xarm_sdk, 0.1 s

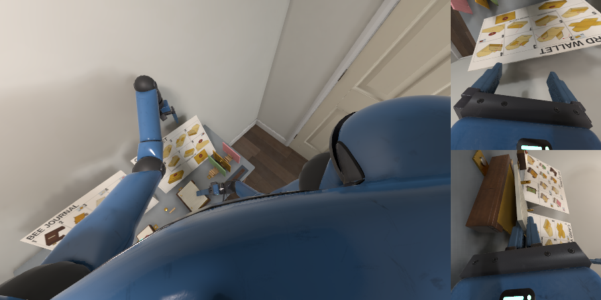R 314 54 53, 19 97 -13, -6 14 99, 9. L 642 81 337, 0 0 -100, 0 100 0, 94. Base. Camera 90 -23 951, 43 -17 -89, -37 -93 0
right.set_servo_cartesian([313.6, 53.6, 53.1, 97.3, 5.0, 169.4])
right.set_gripper_position(84)
left.set_servo_cartesian([642.4, 80.6, 337.0, 180.0, 0.0, -180.0])
left.set_gripper_position(850)
base.move(0.0, 0.0, 0.0)

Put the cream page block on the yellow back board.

right.set_servo_cartesian([313.8, 53.6, 52.8, 97.2, 5.0, 169.4])
right.set_gripper_position(175)
left.set_servo_cartesian([642.3, 80.5, 337.1, 180.0, 0.0, -180.0])
base.move(0.1, 0.0, 0.0)
